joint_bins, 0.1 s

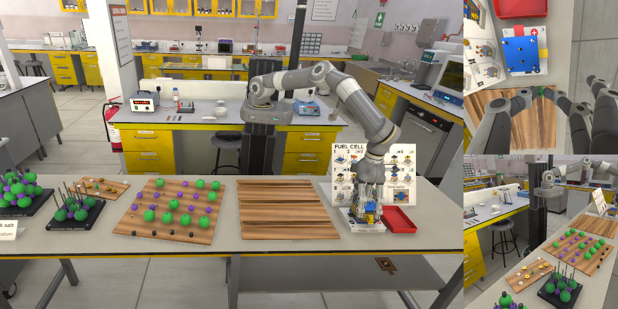R joints -53 66 -37 53 12 83 -8, 645 441 158, 0 0 -100, 99 11 0, 7, tips 0 -16 176, 30 95 176, 0 14 178, -30 96 176. Torso joints 873. Base. Camera 1496 79 775, -86 -14 -49, -18 98 3

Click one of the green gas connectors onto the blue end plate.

128 128 128 128 128 128 128 0 128 128 128 128 128 128 128 128 128 128 128 128 128 128 128 133
